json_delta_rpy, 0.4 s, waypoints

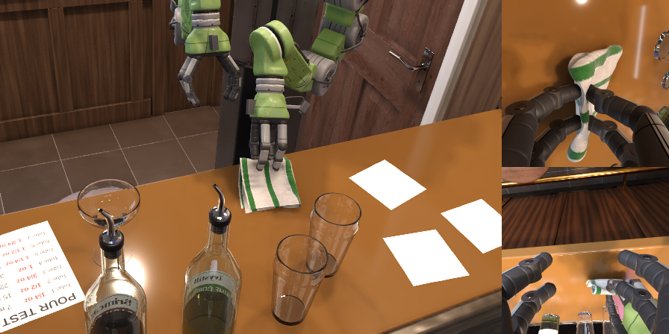R 445 19 1197, 32 28 -91, -65 76 0, 66, tips 18 -41 147, 18 41 147, -18 41 147, -18 -41 147. L 528 186 1128, 51 24 -83, 67 49 56, 0, tips 18 4 146, 18 -12 146, -18 -9 146, -18 6 146. Camera 1470 397 1894, -75 -20 -63, -33 94 11

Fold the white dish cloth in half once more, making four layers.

{"right": {"position": {"x": 0.0, "y": 0.1, "z": 0.0}, "index": {"index_x": 0.0, "index_y": -0.2, "index_z": 0.0}, "middle": {"middle_x": 0.0, "middle_y": 0.1, "middle_z": -0.1}, "ring": {"ring_x": 0.0, "ring_y": -0.1, "ring_z": -0.1}}, "left": {"position": {"x": 9.4, "y": 6.5, "z": 15.4}, "rotation": {"roll": 2.6, "pitch": -3.1, "yaw": -0.1}, "thumb": {"thumb_x": 0.0, "thumb_y": -33.8, "thumb_z": -24.8}, "index": {"index_x": 0.0, "index_y": 46.7, "index_z": -35.7}, "middle": {"middle_x": 0.0, "middle_y": 45.7, "middle_z": -36.7}, "ring": {"ring_x": 0.0, "ring_y": -44.2, "ring_z": -37.1}}}
